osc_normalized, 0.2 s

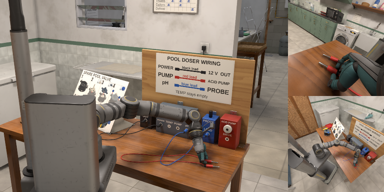R 243 -495 -1, -10 -41 -91, -97 22 1, 11, tips 14 23 90, 15 56 91, 6 37 62. Base. Camera -1040 -353 725, 95 10 -31, 11 -99 0

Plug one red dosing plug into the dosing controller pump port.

[0.000, 0.000, 0.000, 0.000, 0.000, 0.000, 0.82, 0.000, 0.032, 0.000, 0.002, -0.035, 0.001, 0.000, 0.000, 0.000, 0.000, 0.000, 0.000]
